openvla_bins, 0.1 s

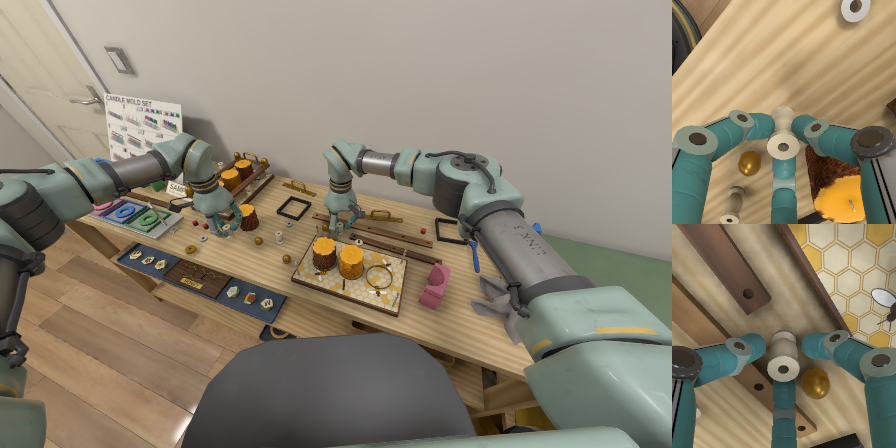R 12 6 716, 0 70 71, -100 6 -6, 31, tips 0 -24 146, 20 12 147, -20 12 147. L -323 13 667, 0 70 71, -83 -40 38, 16, tips 0 15 146, 15 -8 146, -14 -8 146. Base. Head -4 45. Camera 549, 0 -70 -71

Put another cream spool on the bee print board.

128 128 128 128 128 128 45 128 132 129 125 127 128 131 126 128 128 128 128 128 128 128 2 128 128 128 128 128 128 128 128 128 128 128 128 128 128
